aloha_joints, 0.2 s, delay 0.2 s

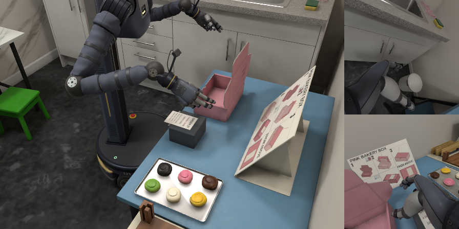R joints -32 42 28 130 29 -48 89, 453 -409 164, 64 45 -62, 58 -82 0, 70, tips 15 4 125, 24 89 126, 6 89 125, -10 40 66, -21 39 60. L joints -15 31 -3 139 3 -77 129, 454 275 132, 73 -46 -50, -26 -87 42, 96, tips 15 12 123, 24 -105 124, 6 -106 125, -10 -40 66, -22 -39 60. Torso joints 680. Base. Camera 515 -1378 890, -15 75 -64, 98 17 -3
[-0.257, 0.547, -0.051, 2.426, 0.054, -1.336, 2.249, 1.00, 0.015, 0.012, 0.123, 0.024, -0.105, 0.124, 0.006, -0.106, 0.125, -0.010, -0.040, 0.066, -0.022, -0.039, 0.060, -0.557, 0.734, 0.487, 2.270, 0.507, -0.834, 1.550, 0.72, 0.015, 0.004, 0.125, 0.024, 0.089, 0.126, 0.006, 0.089, 0.125, -0.010, 0.040, 0.066, -0.021, 0.039, 0.060, 0.680, 0.000, 0.000, 0.000]

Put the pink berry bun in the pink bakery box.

[-0.256, 0.547, -0.052, 2.426, 0.053, -1.337, 2.249, 1.00, 0.015, 0.012, 0.123, 0.024, -0.106, 0.124, 0.005, -0.106, 0.125, -0.010, -0.040, 0.066, -0.021, -0.039, 0.061, -0.724, 0.816, 0.663, 2.057, 0.722, -0.659, 1.386, 0.73, 0.015, 0.004, 0.125, 0.024, 0.088, 0.126, 0.006, 0.089, 0.125, -0.010, 0.040, 0.067, -0.021, 0.039, 0.060, 0.680, 0.000, 0.000, 0.000]
